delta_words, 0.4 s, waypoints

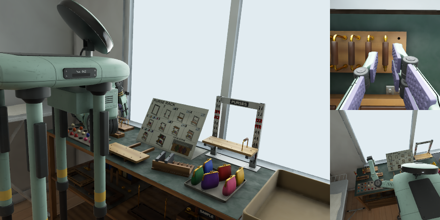R -268 453 1762, 21 94 27, 79 0 -61, 21. Base. Camera 1354, 1 23 97, 100 -6 0

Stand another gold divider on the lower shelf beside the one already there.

R right 5 down 53 away 4 tipaway 0
